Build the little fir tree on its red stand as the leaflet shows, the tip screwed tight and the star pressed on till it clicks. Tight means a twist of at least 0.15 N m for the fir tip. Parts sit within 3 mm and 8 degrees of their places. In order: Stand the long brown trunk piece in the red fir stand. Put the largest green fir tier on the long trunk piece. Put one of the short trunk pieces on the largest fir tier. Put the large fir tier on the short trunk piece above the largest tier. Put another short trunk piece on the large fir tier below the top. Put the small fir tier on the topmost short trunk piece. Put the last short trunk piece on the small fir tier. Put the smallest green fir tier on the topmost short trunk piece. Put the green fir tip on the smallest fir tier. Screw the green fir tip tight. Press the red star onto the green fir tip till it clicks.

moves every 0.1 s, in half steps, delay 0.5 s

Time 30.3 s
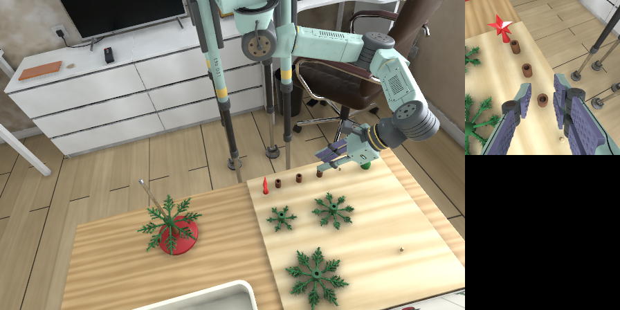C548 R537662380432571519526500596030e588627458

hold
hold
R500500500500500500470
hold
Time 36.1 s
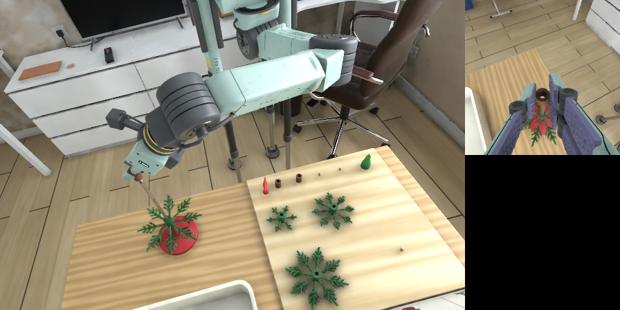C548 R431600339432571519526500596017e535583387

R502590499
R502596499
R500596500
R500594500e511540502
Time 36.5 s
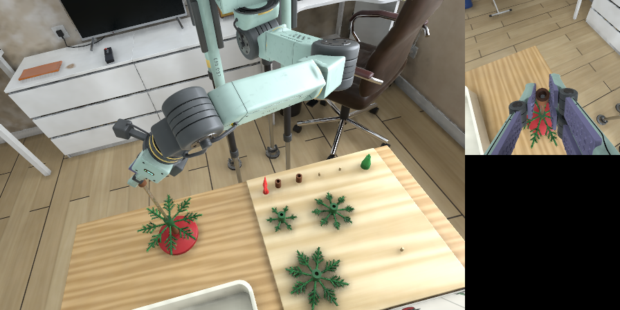C548 R431608339432571519526500596017e537587387

R500590500
R502568499
R502548499
R500532500
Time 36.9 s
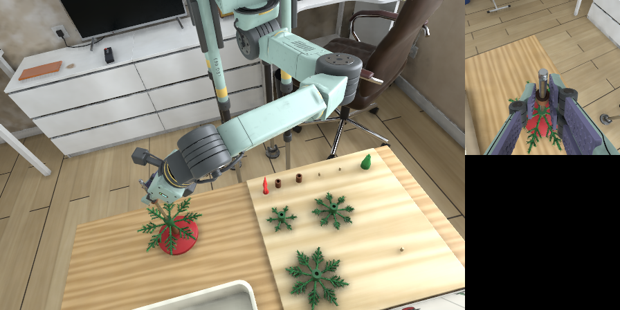C548 R431630339432571519526500596017e540597386

R500522500
hold
hold
hold
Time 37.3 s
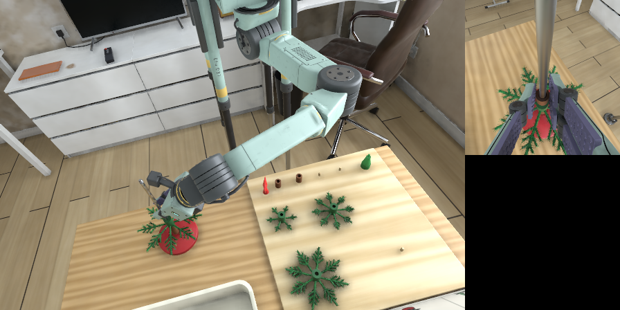C548 R431643339432571519526500596017e541604387

R500500500500500500515
hold
hold
hold
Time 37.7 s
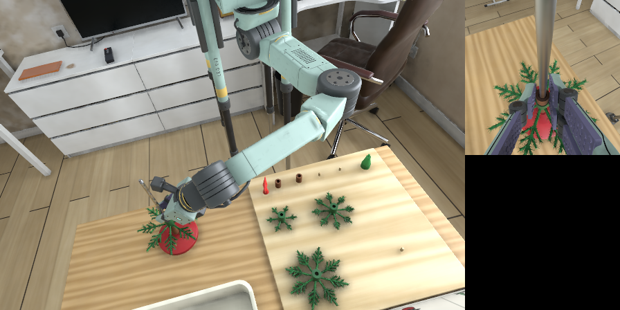C548 R431645339432571519526500596017e541606387

hold
hold
hold
hold
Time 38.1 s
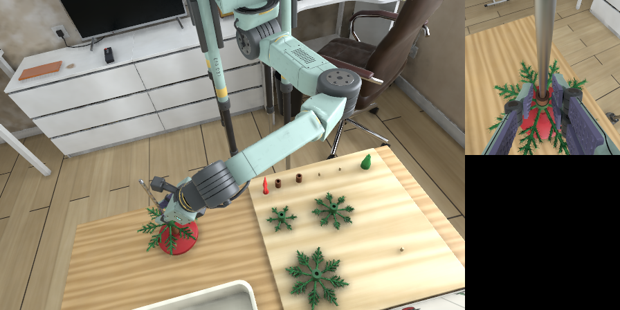C548 R431645339432571519526500596032e541606387

R504488499
R509474496
R529468491
R553470486500498500500
R578478479500490500500
R594488473500484500508
R602496470500480500500
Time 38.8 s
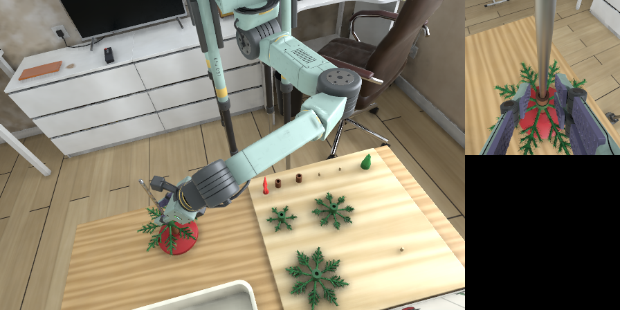C548 R432642338432571519526500596032e541605387

R605500467500476500500
R604502465500474500500
R608504463500472500500
R608506463500472500500e547494544
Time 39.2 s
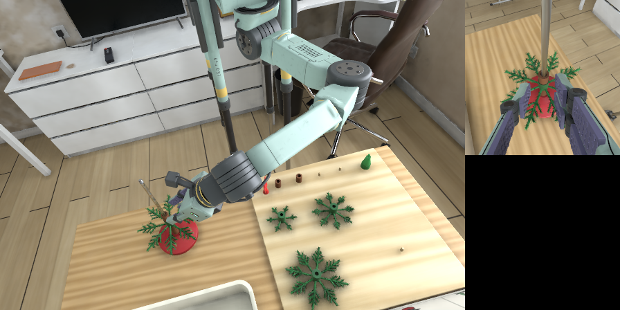C548 R447638335431571514520500598034e550603392

R604508465500474500500
R604508465500474500500
R604510465500472500500
R604512465500472500500
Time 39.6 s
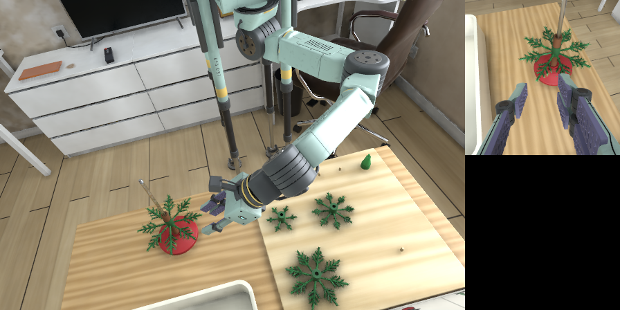C548 R472638326429571499499500600040e562604401

R604516465499472498500
R600526464501474497500
R598536465500474500500
R587542469500476500500
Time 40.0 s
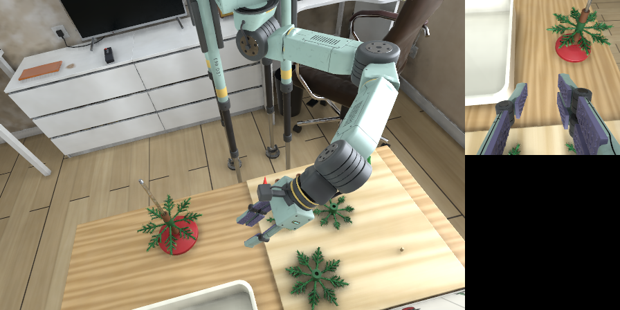C548 R491640320430570487482500598040e570604410

R572544477500478500500
R547536484499484498500
R529524491499490498500
R511510496
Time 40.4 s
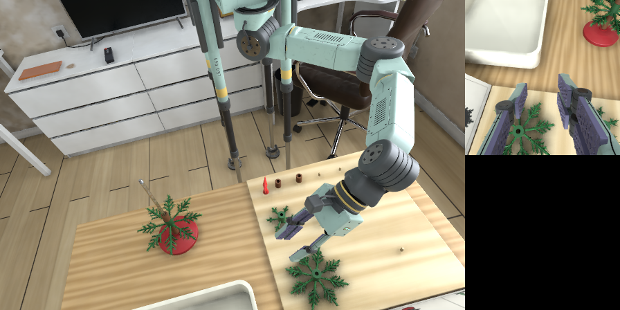C548 R514646311434570473461500592040e574606415

R504504499500498500500
hold
hold
R492508497500500500492
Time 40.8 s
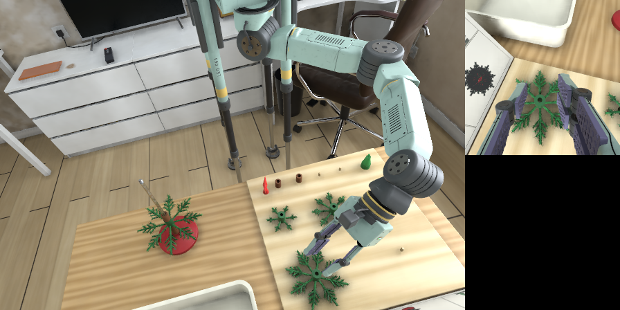C548 R523652308438571467453500588040e576610418

R487520494
R486540492
R489554493
R492548497
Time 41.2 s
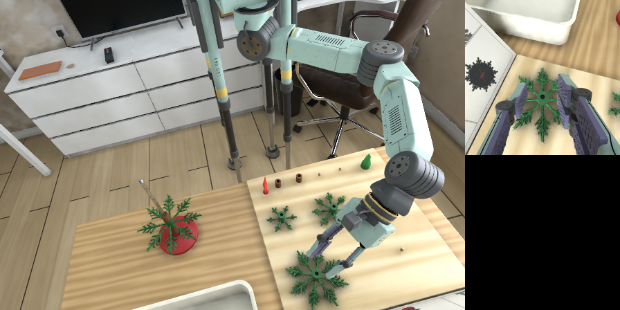C548 R524653308438571466452500588040e576610418

R497534499
R503524501
R503520501
R500512500
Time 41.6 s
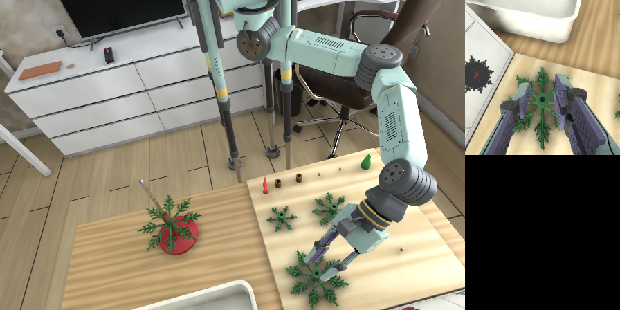C548 R521661307438571466452500588032e575614417

hold
hold
R500498500500500500468
hold
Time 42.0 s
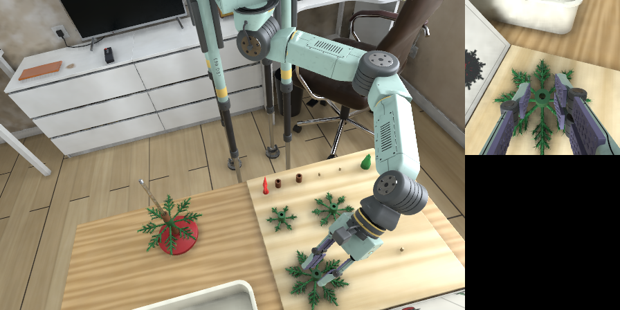C548 R521666307438571466452500588032e574617417

hold
hold
hold
hold
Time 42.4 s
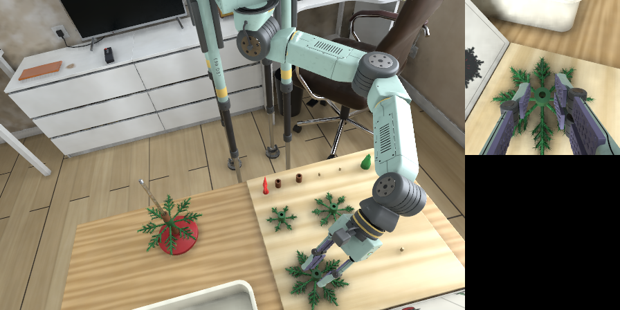C548 R521666307438571466452500588031e574617417

hold
hold
R500488500
R500470500
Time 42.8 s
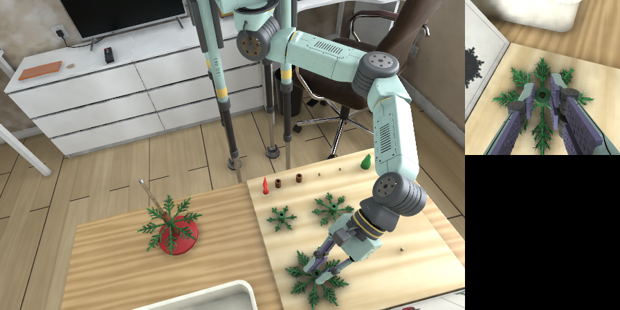C548 R521666307438571466452500588019e574617417

R500444500
R500428500
R500436500
R500454500
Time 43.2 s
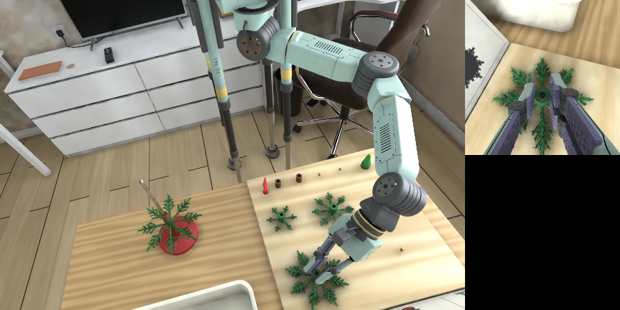C548 R521665307438571466452500588019e574617417

R500478500e500484500
Re501490502
hold
hold
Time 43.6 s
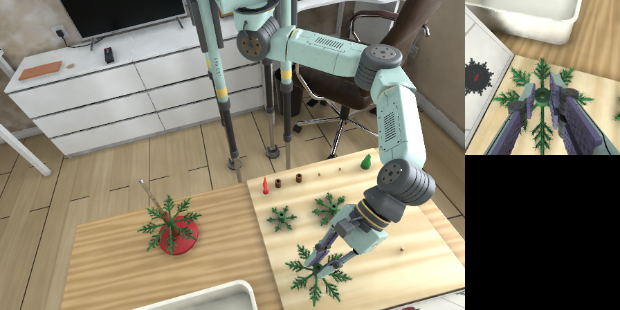C548 R521653307438571466452500588019e575610417

R494488502500502500500
R485476506500506500500
R470454511500510500500
R454438515500514500500
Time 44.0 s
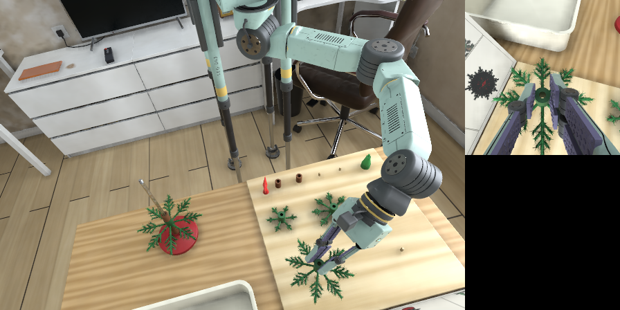C548 R521650307438571466452500588019e575608417

R441422520500516500500
R436420522500518500500
R430416524500520500500
R426420526500520500500
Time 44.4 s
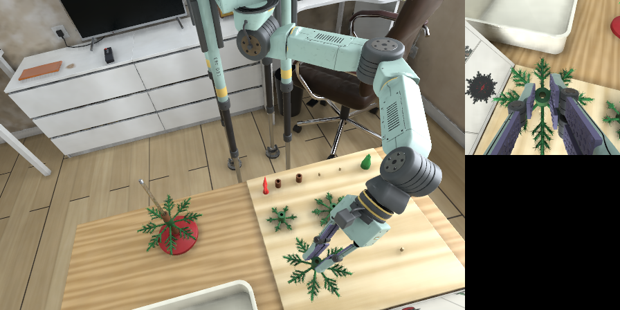C548 R518645308437570468455500589019e575606416

R425424527500518500500
R421426528500518500500
R417428529501520502500
R417432529501520502500
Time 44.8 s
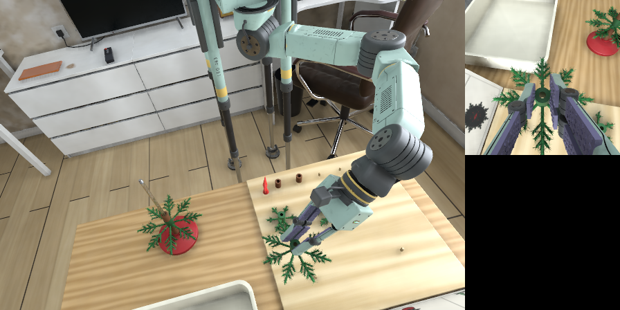C548 R505629313434571476467500594019e572598413

R415436530501518502500e465460475
R411440532500518500500e459460471
R410444532500518500500
R407450531500518500500
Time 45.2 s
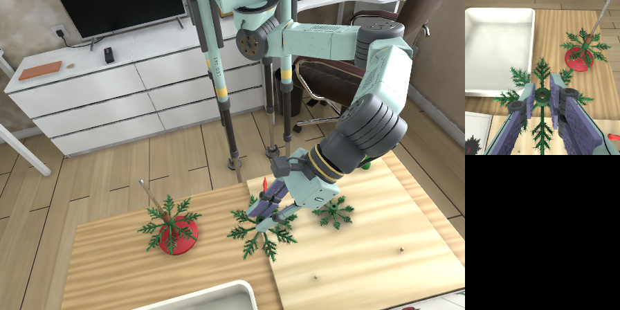C548 R489613318431571485480500598019e567590408

R403458533501520502500
R404466534501520502500
R398476537501518502500
R398488537500518500500
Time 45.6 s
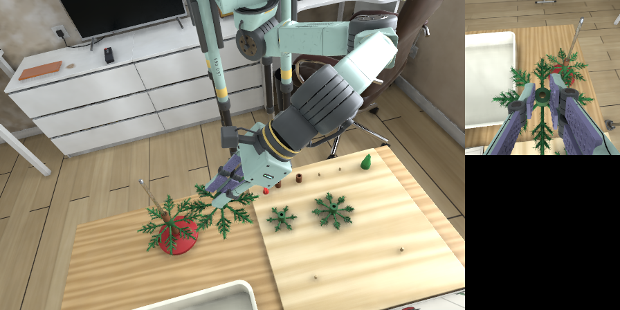C548 R471600325430571495493500600019e559582402

R408506533500516500500
R417518529500514500500
R443522519498510501500
R466516513498508501500
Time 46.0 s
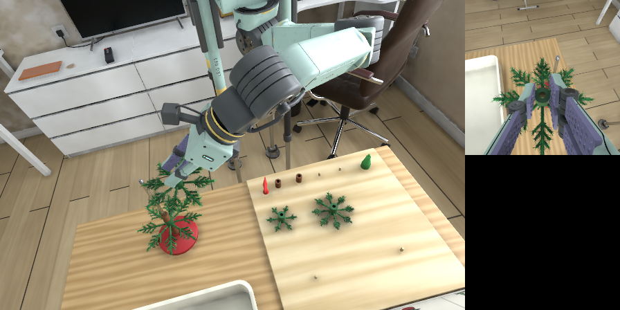C548 R450593332429571505507500600019e548579395

R487508505
R496502501
hold
hold
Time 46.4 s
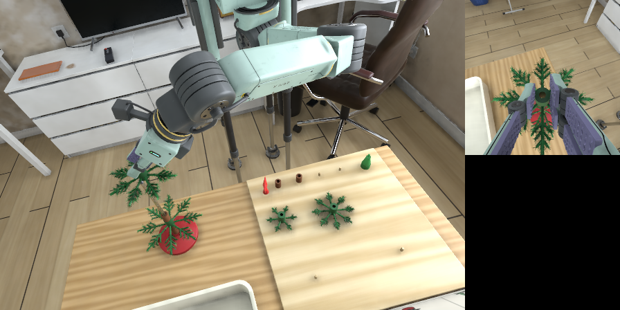C548 R433596338431571512517500599019e539579390

R500508500
R500516500e505502502
R500520500e504504500
R500524500e506510500
R500544500e510520498
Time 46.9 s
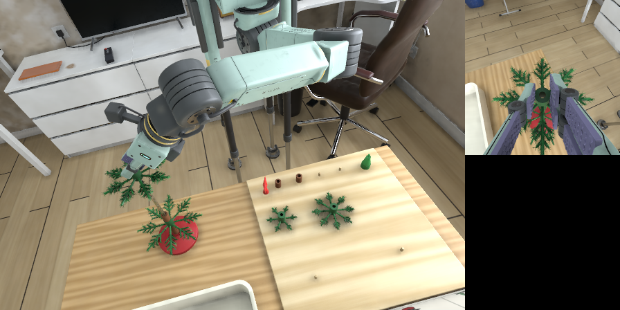C548 R431597339431571513519500598019e538580389

R501566497e515532499
R502588499e516542498
R502596499
R500602500
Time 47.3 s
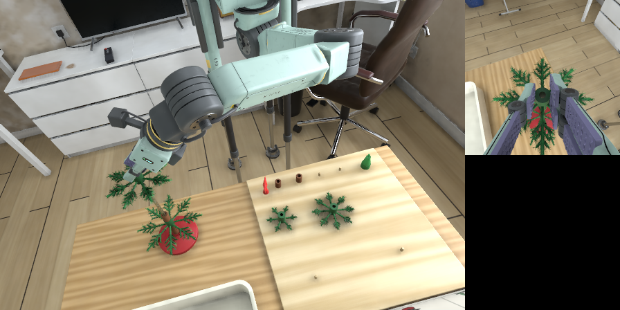C548 R431601339431571513519500598019e539581389

R500594500
R502576499500500500500
R502554499
R500536500
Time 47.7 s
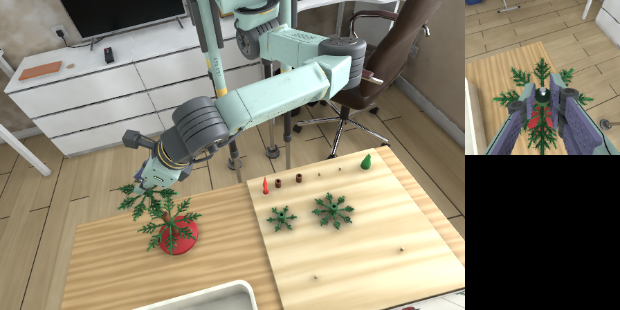C548 R431617339431571513519500598019e542589389

R500524500
R500512500
hold
hold
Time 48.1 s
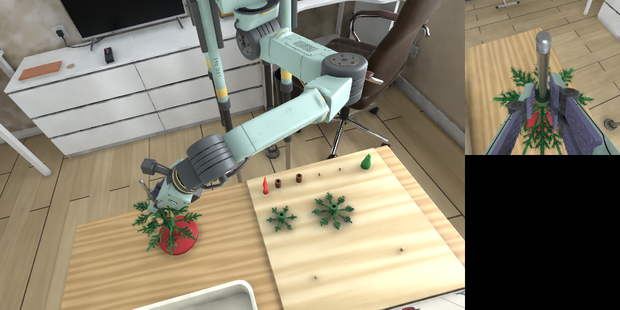C548 R431633339430571513519500598019e543598388

R500500500500500500515
R500500500500500500513
hold
hold
